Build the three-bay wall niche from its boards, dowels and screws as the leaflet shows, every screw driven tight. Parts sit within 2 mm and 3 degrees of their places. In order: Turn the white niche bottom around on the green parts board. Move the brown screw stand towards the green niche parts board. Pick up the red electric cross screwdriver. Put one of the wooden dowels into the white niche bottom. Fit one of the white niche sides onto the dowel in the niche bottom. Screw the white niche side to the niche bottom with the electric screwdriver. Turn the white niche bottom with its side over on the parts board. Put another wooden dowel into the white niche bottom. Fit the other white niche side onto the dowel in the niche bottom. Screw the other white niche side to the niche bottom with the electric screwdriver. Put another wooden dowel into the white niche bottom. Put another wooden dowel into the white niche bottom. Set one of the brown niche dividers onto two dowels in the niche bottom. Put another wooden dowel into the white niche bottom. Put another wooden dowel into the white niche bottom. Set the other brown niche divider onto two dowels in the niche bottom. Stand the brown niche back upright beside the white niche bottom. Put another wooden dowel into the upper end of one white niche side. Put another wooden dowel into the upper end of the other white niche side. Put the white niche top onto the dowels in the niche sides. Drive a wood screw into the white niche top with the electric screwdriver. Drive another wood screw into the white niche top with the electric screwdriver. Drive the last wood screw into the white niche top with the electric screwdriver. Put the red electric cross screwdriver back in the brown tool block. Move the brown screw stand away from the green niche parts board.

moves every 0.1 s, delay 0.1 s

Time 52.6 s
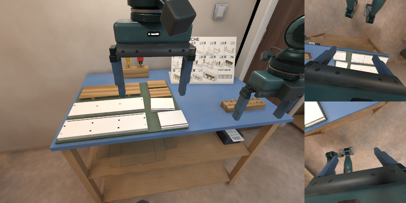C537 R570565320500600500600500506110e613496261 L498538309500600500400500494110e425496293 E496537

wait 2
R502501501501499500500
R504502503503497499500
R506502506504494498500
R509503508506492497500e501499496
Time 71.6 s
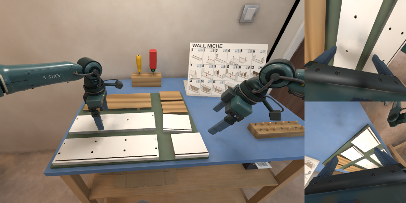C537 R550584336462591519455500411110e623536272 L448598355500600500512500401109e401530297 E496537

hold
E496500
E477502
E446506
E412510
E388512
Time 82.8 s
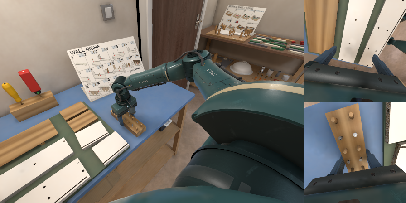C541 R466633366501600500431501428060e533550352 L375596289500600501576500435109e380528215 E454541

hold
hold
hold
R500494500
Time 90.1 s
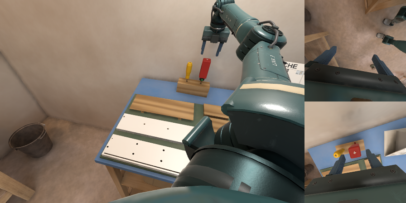C541 R573572428507598519595499468064e569531343 L375596289500600500576500435109e380528215 E454541

R499520505
R499525504
R500524502500499499500
R500522501
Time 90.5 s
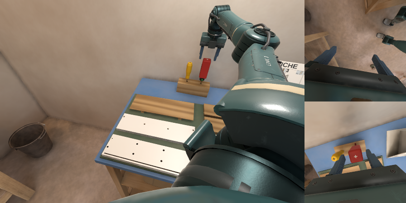C541 R573580429507598518595499468064e566533344 L375596289500600500576500435109e380528215 E454541

R500522501
R500522500
R500522500
R500522500
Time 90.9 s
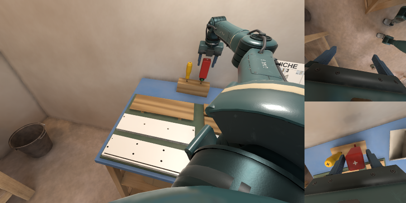C541 R573590429508598518595498469064e567536344 L375596289500600500576500435109e380528215 E454541

R500521500
R500513500
hold
hold
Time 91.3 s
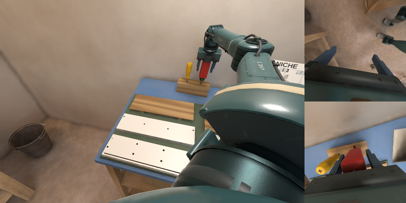C541 R573597429508598518595498469064e567539344 L375596289500600500576500435109e380528215 E454541

hold
R500500500500500500460
R500500500500500500460
R500500500500500500460
R500500500500500500460
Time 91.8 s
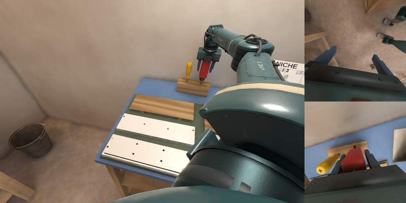C541 R573597429508598518595498469048e567539344 L375596289500600500576500435109e380528215 E454541

R500500500500500500460
R500500500500500500490
R500500500500500500490
R500500500500500500490
R500498500
R500488500
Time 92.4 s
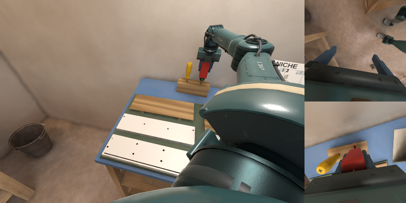C541 R573597429508598518595498469042e567539344 L375596289500600500576500435109e380528215 E454541

R500475500
R500468499
R499467499
R500465500
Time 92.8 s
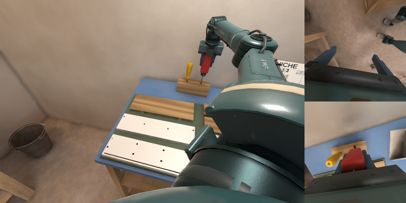C541 R573587429508598518595498469042e567536344 L375596289500600500576500435109e380528215 E454541

R499465498
R495472488
R492480477
R491486471
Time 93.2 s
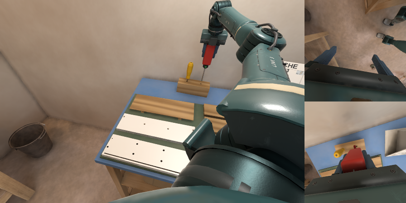C541 R571574426508598518595498469042e569533343 L375596289500600500576500435109e380528215 E454541

R489491466
R489495468
R493497481
R497499494
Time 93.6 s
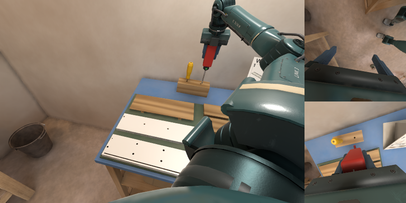C541 R567570413508598519595498469042e584537334 L375596289500600500576500435109e380528215 E454541

hold
hold
B500500498
B498501491
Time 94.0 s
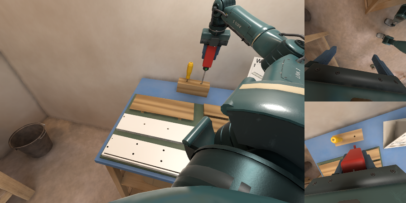C541 R567571413508598518595498469042e583537334 L375596289500600500576500435109e380528215 E454541

B496501480
R501499499 B493502467
B490503455
B488504445
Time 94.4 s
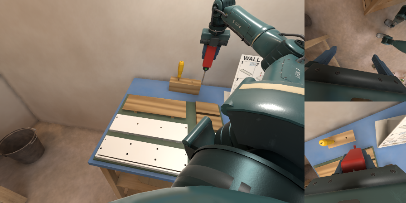C541 R567571413508598518595498469042e581537335 L375596289500600500576500435109e380528213 E454541

B487505436
B486506430
B485506426
B484506423
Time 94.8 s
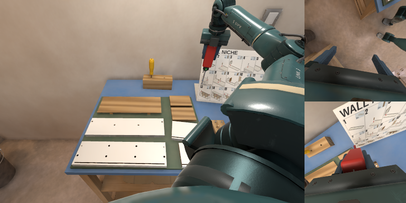C541 R567571413508598518595498469042e580537336 L375596289500600500576500435109e380528212 E454541

B484506424
B485506427
B486505432
B487504438
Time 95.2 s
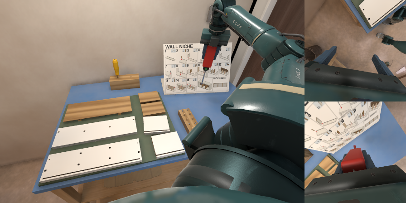C541 R567571413508598518595498469042e580537336 L375596289500600500576500435109e380528212 E454541

B489504446
B491503457
B494502469
B496501481
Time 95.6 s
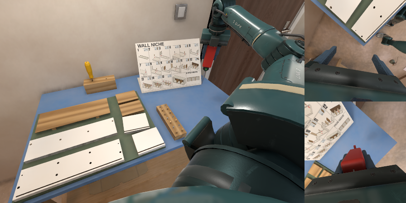C541 R567571413508598518595498469042e582537335 L375596289500600500576500435109e380528214 E454541

B498501491
B498500491
B496498481
B493497467
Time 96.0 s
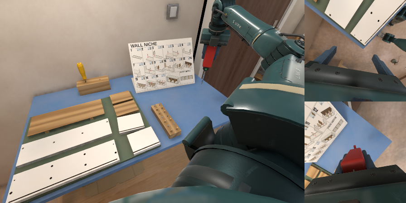C541 R567571413508598518595498469042e583537334 L375596289500600500576500435109e380528214 E454541

B490496454
B488496443
B486496436
B484496430
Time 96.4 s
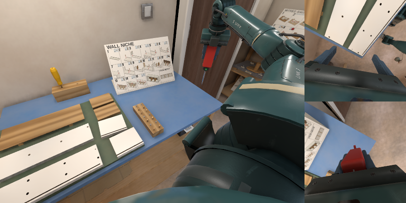C541 R567571413508598518595498469042e580537336 L375596289500600500576500435109e380528212 E454541

B484495425
B483495423
B484495424
B484495427
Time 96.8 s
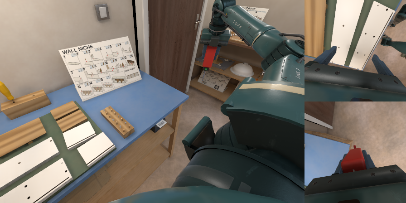C541 R567571413508598518595498469042e583537333 L375596289500600500576500435109e380528215 E454541

B486495433
B487496441
B489497450
B491497459
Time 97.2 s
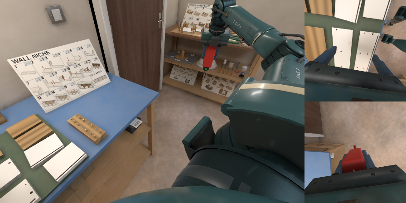C541 R567571413507598518595498469042e581537335 L375596289500600500576500435109e379528212 E454541

B494498472
B497499485
hold
hold
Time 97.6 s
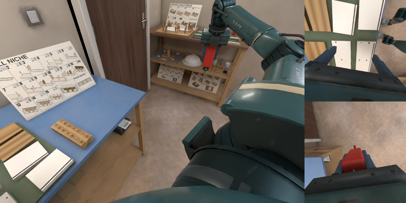C541 R567571413508598518595498469042e583537333 L375596289500600500576500435109e380528214 E454541

hold
hold
hold
L508491508500500500460
L518484517500500500460
